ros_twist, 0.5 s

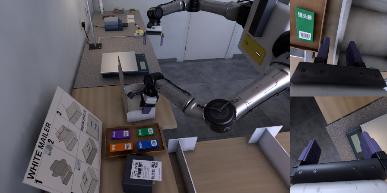R 558 -266 253, 6 42 -91, 99 -14 0, 94. L 613 145 84, 25 6 -97, 23 -97 0, 40. Camera 615 823 741, -1 -76 -65, -100 1 0

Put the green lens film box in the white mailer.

right_twist: {linear: {x: 0.000, y: 0.000, z: 0.000}, angular: {x: 0.00, y: 0.00, z: 0.00}}
right_gripper: {position: 0.094}
left_twist: {linear: {x: 0.001, y: 0.000, z: -0.028}, angular: {x: 0.00, y: 0.00, z: 0.00}}
left_gripper: {position: 0.000}
